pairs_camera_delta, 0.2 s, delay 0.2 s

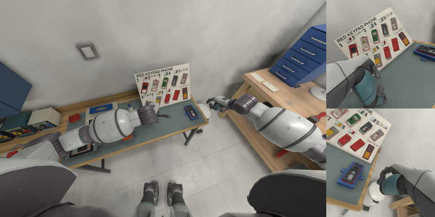R 371 14 794, 0 57 82, -15 -81 56, 0, tips 44 96 117, 40 136 149, 7 50 80. L -42 56 760, 9 56 83, 8 82 -56, 13, tips 24 -34 133, 26 -82 135, 9 -54 93. Base. Head 2 56. Camera 759, 0 -56 -83

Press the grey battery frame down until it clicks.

R: position x=-87 y=+28 z=+2 rotation rx=-3.3 ry=+0.5 rz=-0.3 grip=+1 thumb thumb_x=+0 thumb_y=+0 thumb_z=+0 index index_x=+0 index_y=+0 index_z=+0 middle middle_x=+0 middle_y=+0 middle_z=+0 | L: position x=-1 y=+0 z=+0 rotation rx=+0.0 ry=-0.3 rz=-0.4 grip=-1 thumb thumb_x=+0 thumb_y=+1 thumb_z=+0 index index_x=+0 index_y=+0 index_z=+0 middle middle_x=+0 middle_y=+0 middle_z=+0 | base forward=+0 left=+0 turn_left=+0.0 | head pan=-0.1 tilt=+0.0
